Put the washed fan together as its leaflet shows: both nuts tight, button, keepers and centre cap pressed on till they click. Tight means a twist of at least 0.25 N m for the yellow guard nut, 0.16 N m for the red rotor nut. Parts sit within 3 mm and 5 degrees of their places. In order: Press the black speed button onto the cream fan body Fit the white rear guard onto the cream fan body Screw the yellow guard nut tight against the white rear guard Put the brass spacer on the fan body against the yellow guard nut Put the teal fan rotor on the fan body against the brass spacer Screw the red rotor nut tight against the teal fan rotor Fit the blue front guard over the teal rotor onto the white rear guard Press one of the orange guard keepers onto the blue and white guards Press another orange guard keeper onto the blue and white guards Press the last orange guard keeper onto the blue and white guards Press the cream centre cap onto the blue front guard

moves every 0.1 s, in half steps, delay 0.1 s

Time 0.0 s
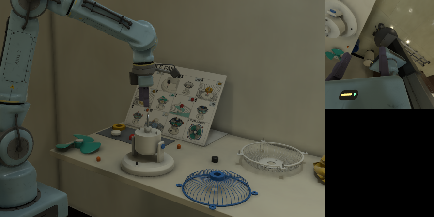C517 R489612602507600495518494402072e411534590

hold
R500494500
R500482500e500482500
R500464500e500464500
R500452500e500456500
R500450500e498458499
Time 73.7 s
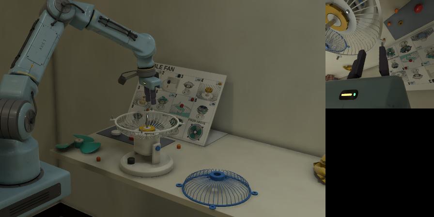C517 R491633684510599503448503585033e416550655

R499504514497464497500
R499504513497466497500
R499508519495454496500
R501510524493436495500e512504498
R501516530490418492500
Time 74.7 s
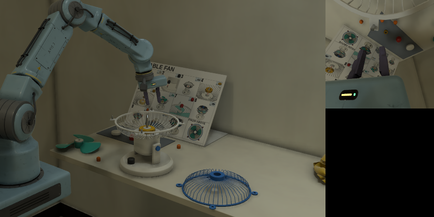C517 R491640698518598505405519474033e425551653

R502546527483404478500
R500554522481406477500
R499562514479408477500
R496568511478412474500
R491572507478420474500
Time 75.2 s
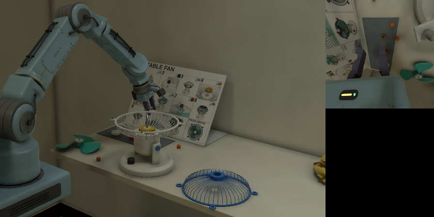C517 R492653704530595510467520408033e430556655

R490570503479430477500
R492562499482444480500
R493548497487458484500
R495532496491472490500
R497520497494484493500
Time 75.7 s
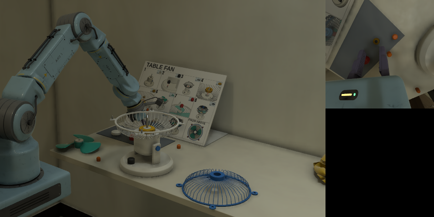C517 R490670705542590515528503404033e428564662

R498508499497492497500
hold
hold
hold
hold
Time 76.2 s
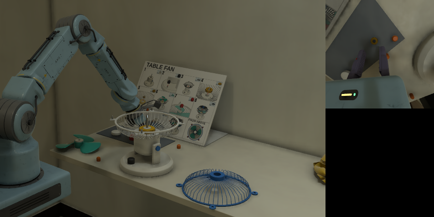C517 R489673705543589515536499407033e428565663

R504506501
R507514503
R513526505
R516532509502502501500
R516534509
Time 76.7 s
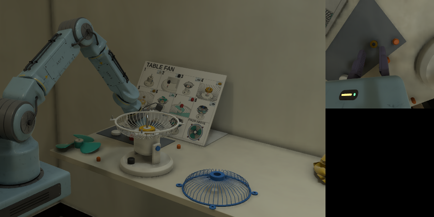C517 R491677706543589515535499406033e429568664

R514530508
R509520504
R506510502500500500491
R501506503
R500504506
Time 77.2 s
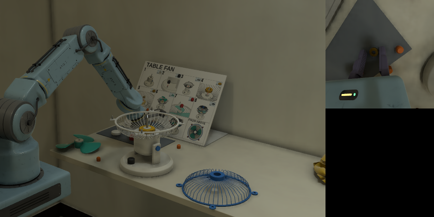C517 R494683707543589515535499406027e433574666

hold
R499500502
hold
R500500500500500500476
hold
hold
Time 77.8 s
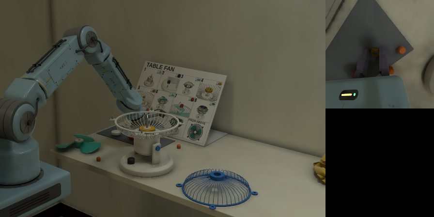C517 R494683708543589515535499406022e433575666

hold
hold
hold
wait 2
R498492499
R496484499
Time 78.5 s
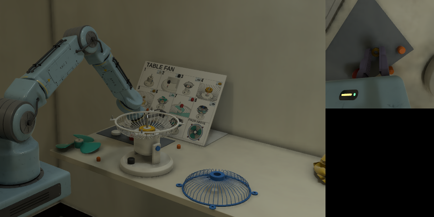C517 R494683708543589515535499406018e433575666

R491468496
R488456493
R488446491
R489446489
R489452489e481460482
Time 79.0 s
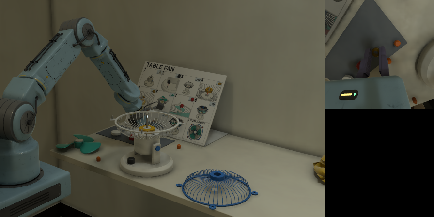C517 R492674706543589515535500406018e430567663

R491462490500500500500
R496476494
R497484497
hold
hold
